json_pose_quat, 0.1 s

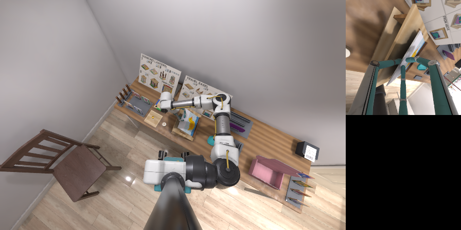R 431 -60 136, -17 -47 -87, -28 -82 49, 13, tips 0 -9 200, 13 7 199, -13 7 200. Base. Camera 32 -1 1234, 36 2 -93, 6 -100 0
{"arm": {"position": [0.431, -0.060, 0.136], "rotation": [0.252, 0.954, -0.158, -0.045], "gripper": 0.013, "thumb": [0.000, -0.009, 0.200], "index": [0.013, 0.007, 0.199], "middle": [-0.013, 0.007, 0.200]}, "base": [0.000, 0.000, 0.000]}

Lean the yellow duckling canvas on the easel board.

{"arm": {"position": [0.433, -0.053, 0.127], "rotation": [0.261, 0.951, -0.157, -0.046], "gripper": 0.000, "thumb": [0.000, 0.001, 0.196], "index": [0.013, 0.008, 0.199], "middle": [-0.013, 0.008, 0.199]}}
